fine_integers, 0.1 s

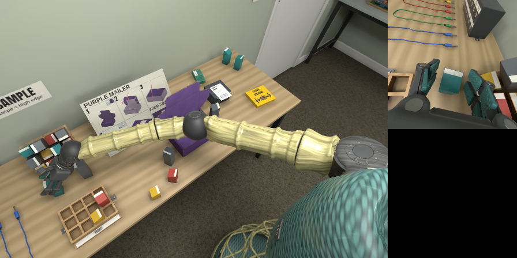R 1060 139 101, 46 53 -71, 75 -66 0, 66. Base. Camera 391 220 1053, 20 -52 -83, -91 -41 4
105972,13889,10126,-24050,-10885,-9918,6596,0,0,0

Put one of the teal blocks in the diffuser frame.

105981,13855,9835,-24066,-10880,-9929,6595,0,0,-2
